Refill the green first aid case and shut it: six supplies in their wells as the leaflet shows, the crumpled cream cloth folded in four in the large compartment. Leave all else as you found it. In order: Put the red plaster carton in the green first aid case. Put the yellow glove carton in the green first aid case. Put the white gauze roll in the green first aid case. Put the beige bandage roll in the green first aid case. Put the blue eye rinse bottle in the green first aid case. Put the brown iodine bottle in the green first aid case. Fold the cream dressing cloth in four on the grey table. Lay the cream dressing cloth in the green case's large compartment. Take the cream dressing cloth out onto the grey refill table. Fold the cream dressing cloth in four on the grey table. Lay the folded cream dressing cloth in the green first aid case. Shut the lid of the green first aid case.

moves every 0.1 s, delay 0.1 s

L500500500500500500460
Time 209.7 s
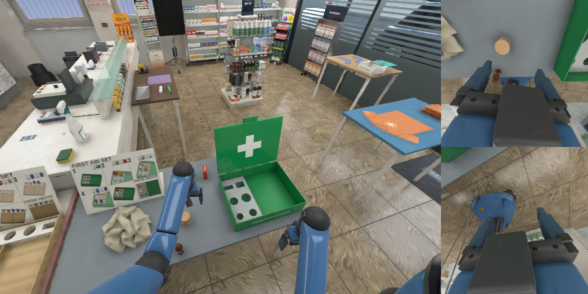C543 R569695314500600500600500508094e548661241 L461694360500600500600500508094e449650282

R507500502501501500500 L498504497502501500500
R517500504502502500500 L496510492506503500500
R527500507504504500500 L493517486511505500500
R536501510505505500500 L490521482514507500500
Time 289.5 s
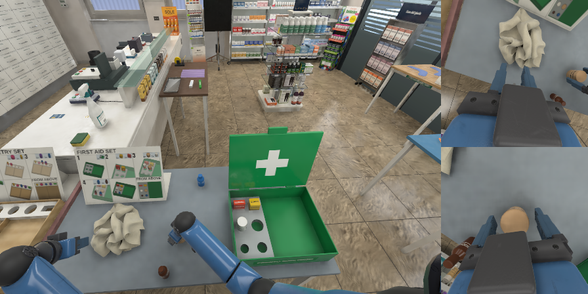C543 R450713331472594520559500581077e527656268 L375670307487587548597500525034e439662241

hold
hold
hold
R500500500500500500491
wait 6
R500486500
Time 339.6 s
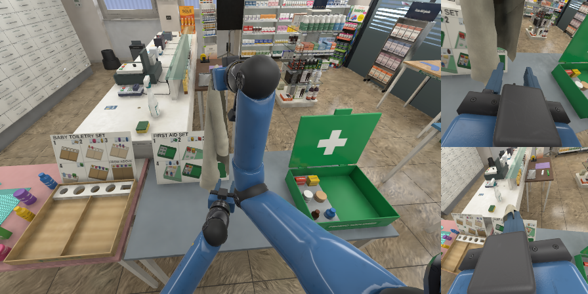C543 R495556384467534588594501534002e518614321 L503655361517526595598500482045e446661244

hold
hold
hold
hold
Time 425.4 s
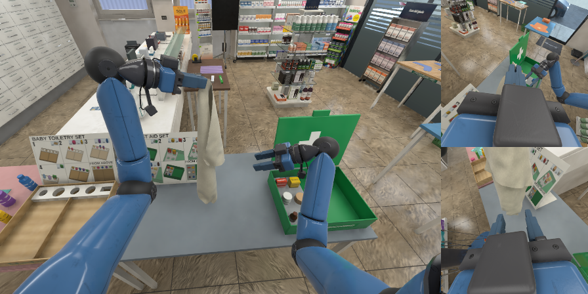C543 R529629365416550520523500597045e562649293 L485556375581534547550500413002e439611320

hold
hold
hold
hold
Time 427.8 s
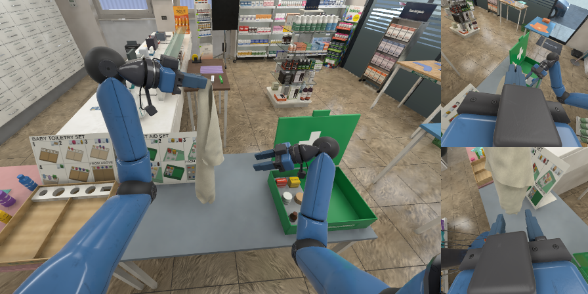C543 R529629365416550520523500597045e562649293 L485556375581534547550500413002e439611320

hold
hold
hold
hold
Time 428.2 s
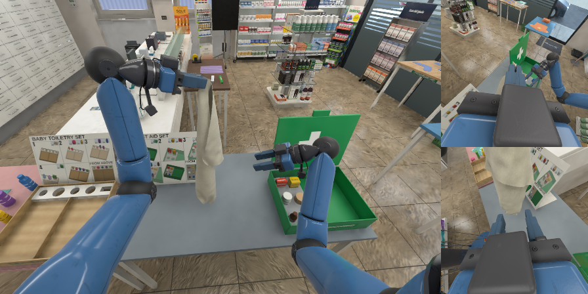C543 R529629365416550520523500597045e562649293 L485556375581534547550500413002e439611320

hold
hold
hold
hold
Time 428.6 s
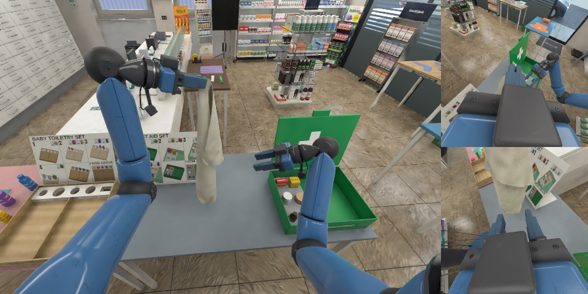C543 R529629365416550520523500597045e562649293 L485556375581534547550500413002e439611320

hold
hold
hold
hold
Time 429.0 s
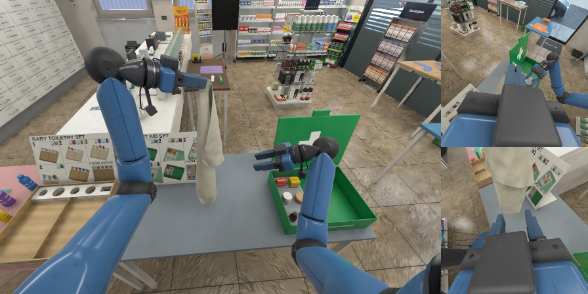C543 R529629365416550520523500597045e562649293 L485556375581534547550500413002e439611320

hold
hold
hold
hold
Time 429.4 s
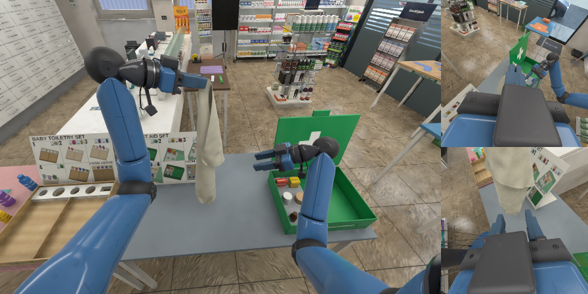C543 R529629365416550520523500597045e562649293 L485556375581534547550500413002e439611320

hold
hold
hold
R499499498500502500495 L500499500500496499500
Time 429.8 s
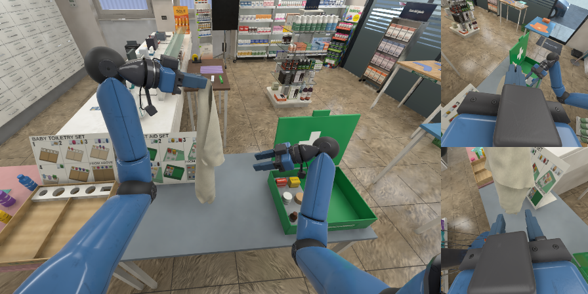C543 R529629365416550520523500597045e562649293 L485556375581534547550500413002e439611320

R498499497500504501500 L500500501501490499500
R497499495501507502500 L501500500502486499500
R497498494501508502500 L502499499502484499500
R497498494501508502500 L501499499502482499500
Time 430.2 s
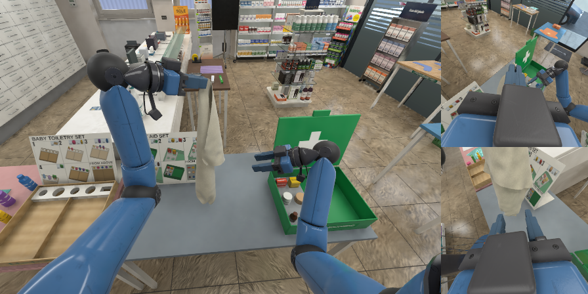C543 R528628363417549527531500595041e561651289 L485556375573532560563501423002e442614319

R497499494501508502500 L500499500502482498500
R496499495501509502500 L500499501501482498500
R496498495501509502500 L500500501501481499500
R495498495501508503500 L500500500502481499500
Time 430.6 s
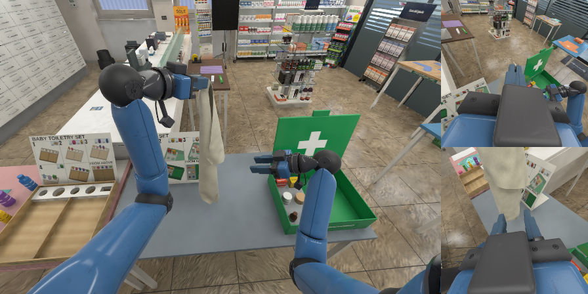C543 R527628361420546538543499590040e559654282 L485556376555529578582500442002e450617316

R495498496501508503500 L500499500502481499500
R494498496501509502500 L500499500501481500500
R493498496501509502500 L500499500501481500500
R492498497502508502500 L500500500501481500500
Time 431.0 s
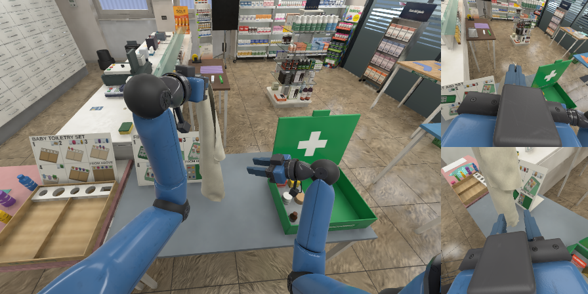C543 R524627359424543549555500584040e556657275 L485556376531527591595500468002e462619313

R492498497502508502500 L499500500501481500500
R491498498501508502500 L500500500500481500500
R490498498501508502500 L500500500500481500500
R490497498502508501500 L500499500500482500500
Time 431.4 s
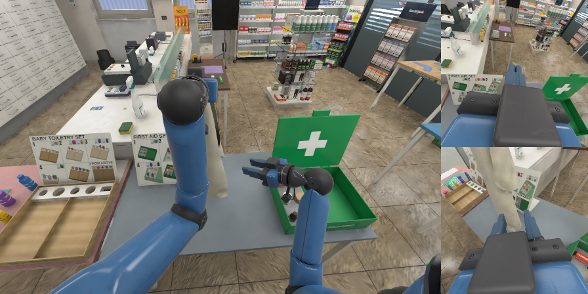C543 R520626358430539559564500576040e553659268 L485556376505526596600500495002e475620308

R490497498502508501500 L500499499500482500500
R490498498502508502500 L500499499500482500500
R491498499502508502500 L500500499500483500500
R492498499501506502500 L500500499500486500500
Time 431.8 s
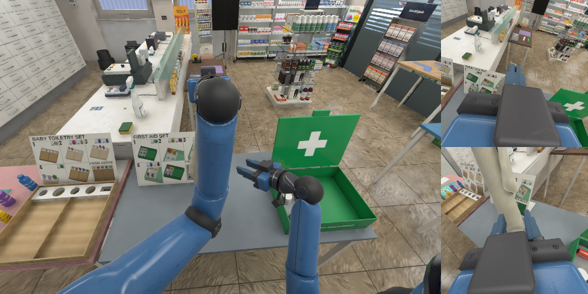C543 R516626358437536568573500568040e551661262 L485556376479526594598500522002e485618304

R494498498501504501500 L501499499501490500500
hold
L500500500500498501500
L499500500
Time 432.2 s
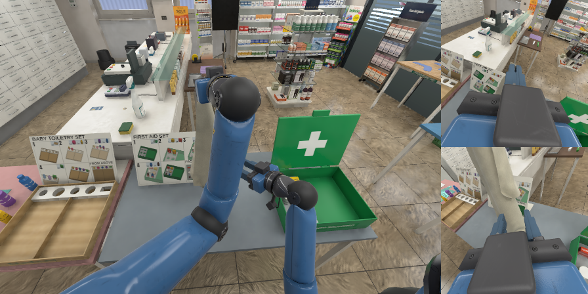C543 R514625357440535572577500564040e550661258 L485556375468526591594500534002e489617302

hold
R500499500
hold
hold
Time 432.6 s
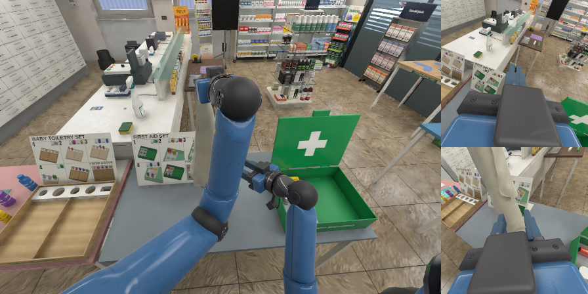C543 R514625357440535572577500564040e550661258 L485556375467526591594500534002e489617302

hold
hold
hold
hold
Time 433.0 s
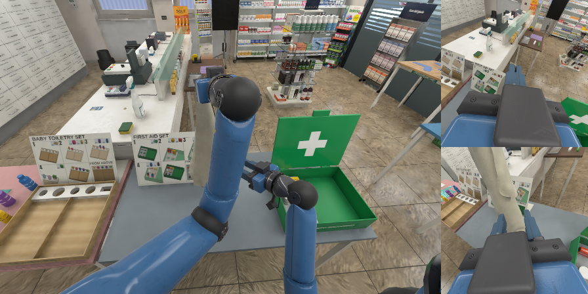C543 R514625357440535572577500564040e550661258 L485556375467526591594500534002e489617302

hold
hold
hold
hold
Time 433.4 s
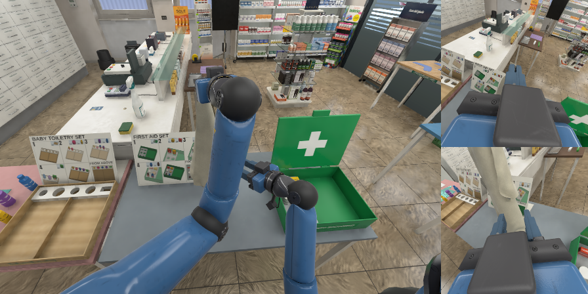C543 R514625357440534572577500564040e550661258 L485556375467526591594500534002e489617302

hold
hold
hold
hold
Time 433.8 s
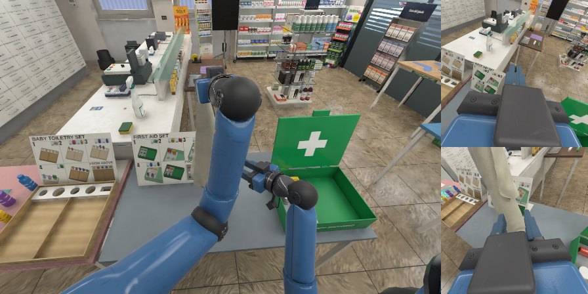C543 R514625357440535572577500564040e550661258 L485556375467526591594500534002e489617302

hold
hold
hold
R494499504500503501500
R488499509501507501500
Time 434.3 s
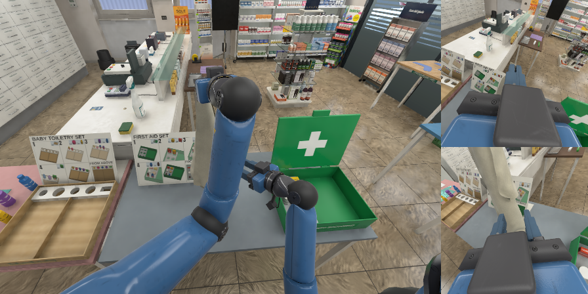C543 R514625357440534572577500564040e550661258 L485556375467526591594500534002e489617302

R484499511501509501500
R483499511501509501500
R485498509502508501500
R490499507501506500500
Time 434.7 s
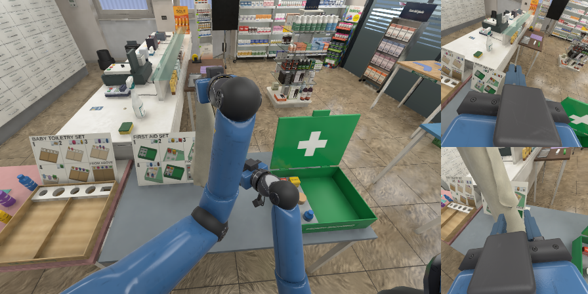C543 R507624362450532580585500553040e548661259 L485556375467526591594500534002e490617302

R495499503500503500500
hold
hold
hold
R495503510
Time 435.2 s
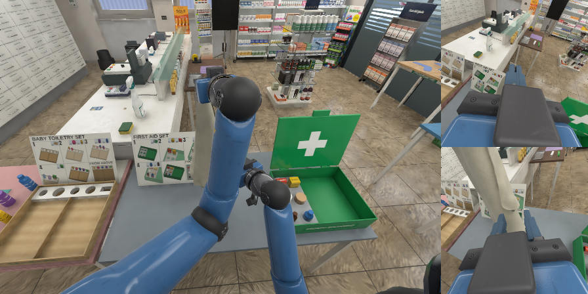C543 R505624364453532582587500550040e547661260 L485556375467526591594500534002e489617302

R489506520
R488506522
R490505517
R494503509
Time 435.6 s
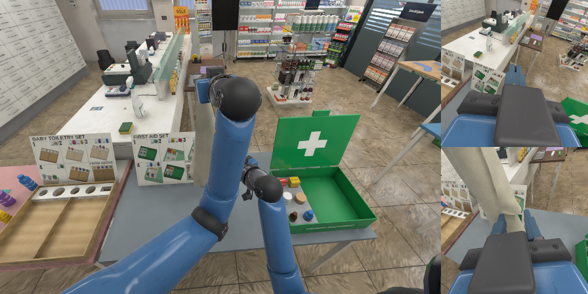C543 R501626370453532582587500550040e545660264 L485556375467526591594500534002e489617302

hold
hold
R500499499501500500460
hold
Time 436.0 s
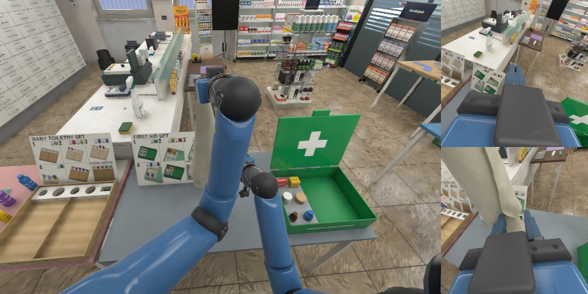C543 R500627373453532582587500550040e545660266 L485556375467526591594500534002e489617302

hold
hold
hold
hold
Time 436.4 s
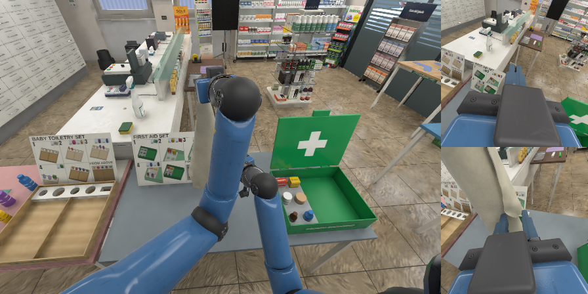C543 R500627373453531582587500550025e545660265 L485556375467526591594500534002e489617302

hold
hold
hold
hold
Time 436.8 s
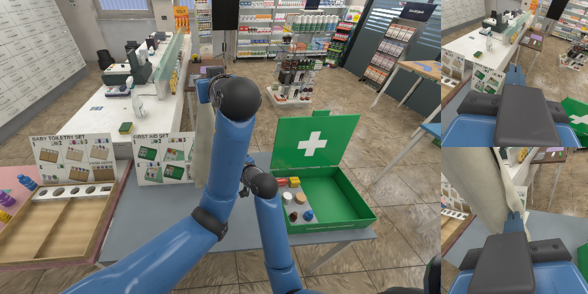C543 R500627373453531582587500550002e545660265 L485556375467526591594500534002e489617302

hold
hold
hold
hold
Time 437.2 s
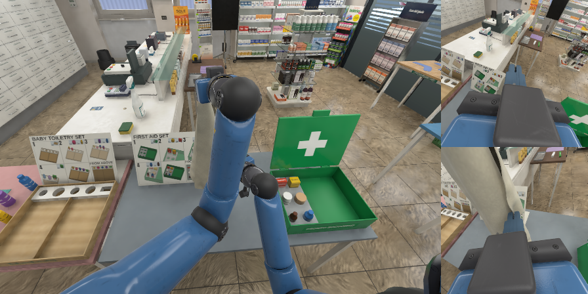C543 R500627373453531582587500550002e545660265 L485556375467526591594500534002e489617302

hold
R505496505498502500500 L491502502499504499500
R511493510497505499500 L482505505498508499500
R514490515497507498500 L473507508497512499500
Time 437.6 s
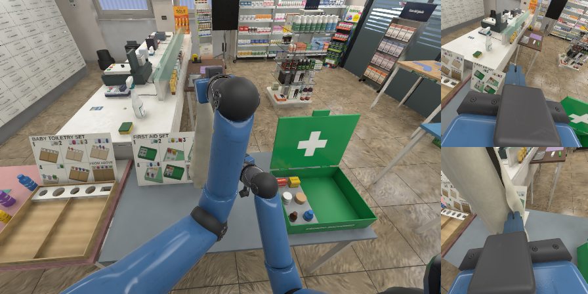C543 R500626374454532583587500549002e544660267 L484556376469526591595500532002e488617303

R516487518496508498500 L466509510497514500500
R518484520495509498500 L463512511497515500500
R519480521496510498500 L463515511497515499500
R517474521497511499500 L464520512497512499500
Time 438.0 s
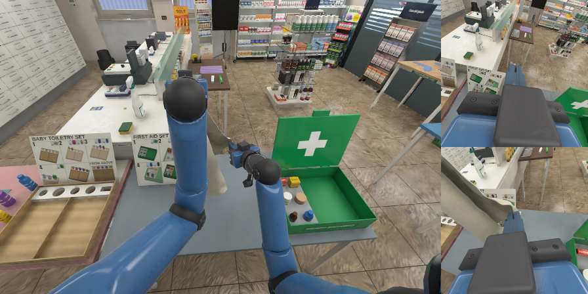C543 R508621381464538585592500539002e542656278 L470561380488530594599501513002e471621309

R515468521497511499500 L466525513498507500500
R512463520498511499500 L469531514499502500500
R510460518499511499500 L473535514499499500500
R508459516500510500500 L477536513499496500500
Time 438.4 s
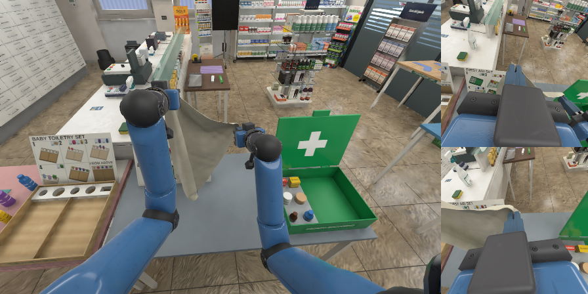C543 R515608390479542588597500523002e538648294 L455572386499534594600500501002e453629308

R506461515500509500500 L480534512500495500500
R504469512500507500500 L484526510501496500500
R503478507500505500500 L489518506500497500500
R502488503 L494509503500498500500
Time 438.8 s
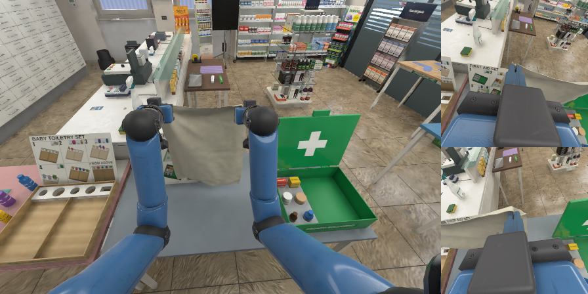C543 R517592397490543590599500510002e533637308 L446586391493534594600500507002e447638300

hold
hold
hold
hold
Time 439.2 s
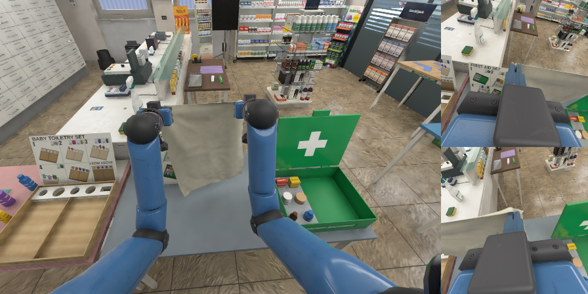C543 R517589398492543590600500509002e532634310 L445589392492534594600500508002e447639299

hold
hold
L499499499
hold
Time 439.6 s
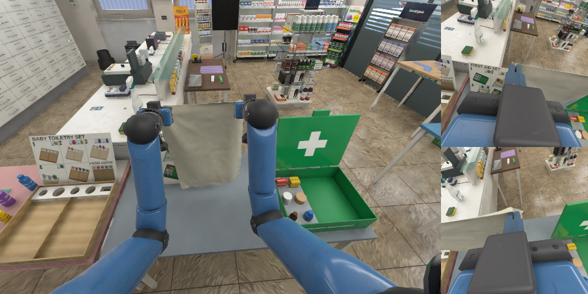C543 R517589398492543590600500509002e532634310 L445589392492534594600500508002e447639299

hold
hold
hold
hold
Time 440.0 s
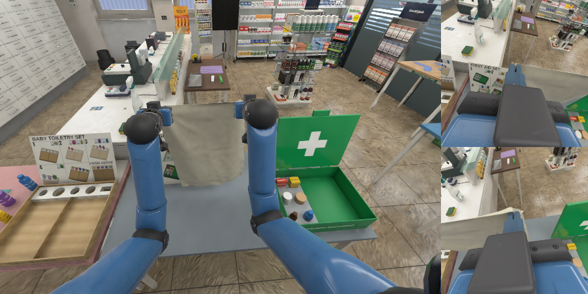C543 R517589398492543590600500509002e532634310 L445589392492534594600500508002e447639299

hold
hold
hold
hold
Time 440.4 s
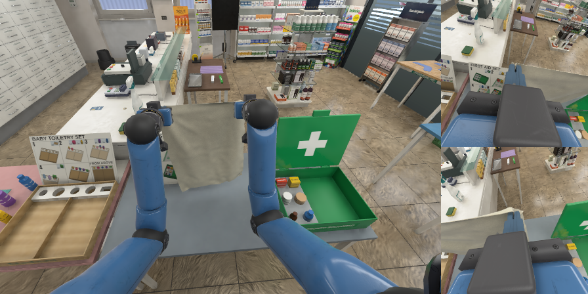C543 R517589398492543590600500509002e532634310 L445589392492534594600500508002e447639299

hold
hold
hold
hold
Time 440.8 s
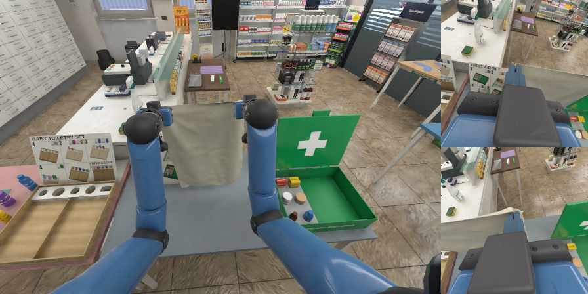C543 R517589398492543590600500509002e532634310 L445589392492534594600500508002e447639299

hold
hold
hold
hold
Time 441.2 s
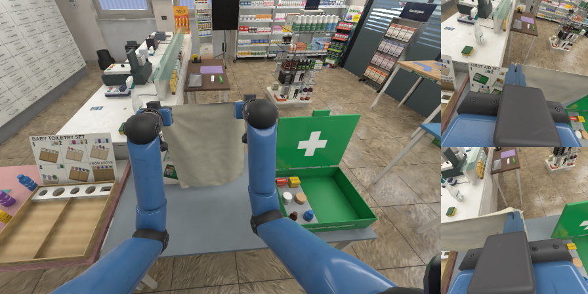C543 R517589398492543590600500509002e532634310 L445589392492534594600500508002e447639299

hold
hold
hold
hold
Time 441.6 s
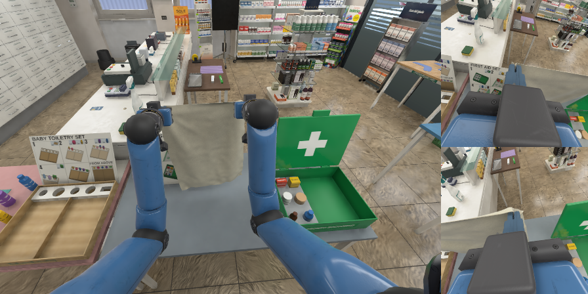C543 R517589398492543590600500509002e532634310 L445589392492534594600500508002e447639299

hold
hold
hold
hold
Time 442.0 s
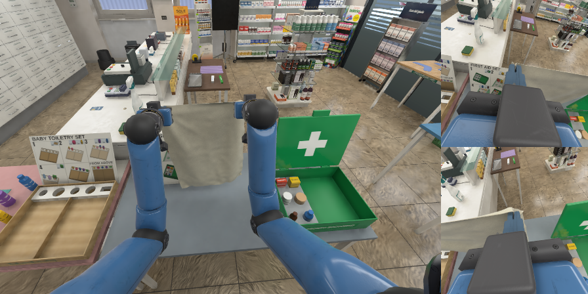C543 R517589398492543590600500509002e532634310 L445589392492534594600500508002e447639299

hold
hold
hold
hold
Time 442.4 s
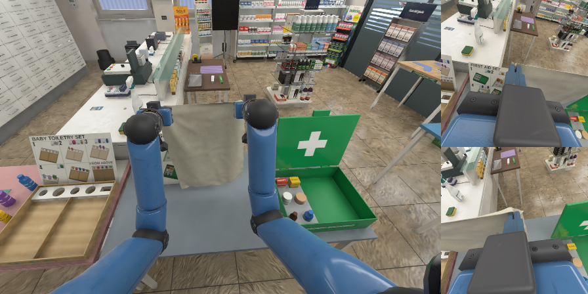C543 R517589398492543590600500509002e532634310 L445589392492534594600500508002e447639299

hold
hold
R502508497497501500500 L500506496495500500500
R502517492494501499500 L500515492490500499500
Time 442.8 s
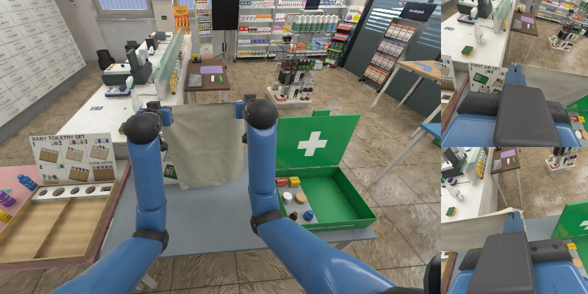C543 R517589398492543590600500509002e532634310 L445589392492535593600500508002e447639299

R502526486491501499500 L500523486486499499500
R502531480490500499500 L500528479484499499500
R504532469492500500500 L502529469487500499500
R505531459494501500500 L503528459492500500500
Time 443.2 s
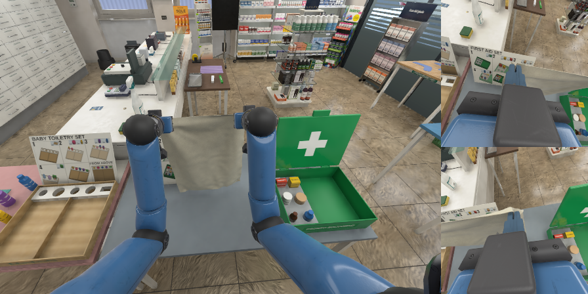C543 R518600391493555583600500509002e532638306 L445600385493553585600500508002e447639298

R505528454 L503526453496499500500
R504526452 L503525452498499500500
R504528453498500500500 L503528453497500500500
R505532456496500499500 L503532456495500500500
